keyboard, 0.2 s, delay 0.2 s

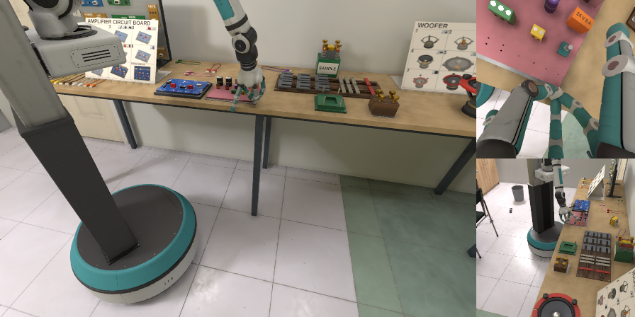R 62 426 932, 16 95 26, 78 4 -62, 11, tips 0 -13 146, 101 -33 139, 8 11 146, -8 11 146, -101 -33 139. Base. Camera 1239, 0 63 78, 100 1 0

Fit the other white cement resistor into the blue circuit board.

> d2 f1 w3 k4 e5 j3 x11 index -3 1 2 little 3 1 1
